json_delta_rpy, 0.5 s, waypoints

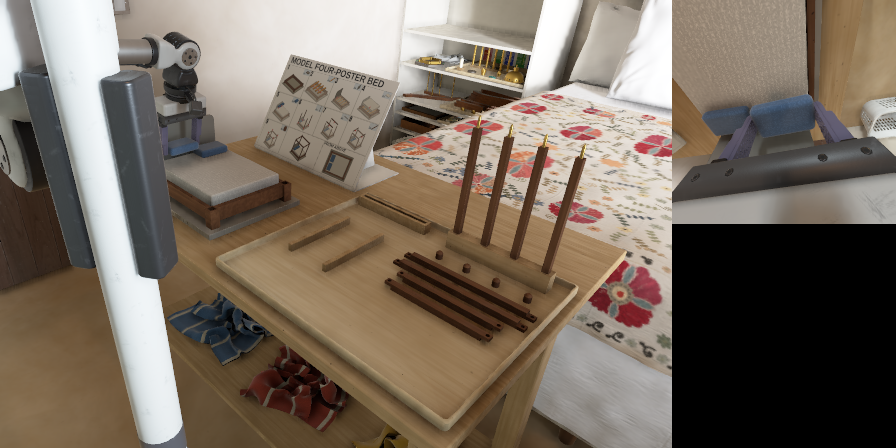R 819 163 132, 9 16 -98, -88 48 0, 77. Base. Camera -222 -400 571, 86 15 -49, 19 -98 5

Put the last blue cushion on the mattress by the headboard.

{"arm": {"position": {"x": 14.0, "y": 14.2, "z": -8.9}, "rotation": {"roll": 0.0, "pitch": -0.2, "yaw": -3.9}, "grip": 0.61}}
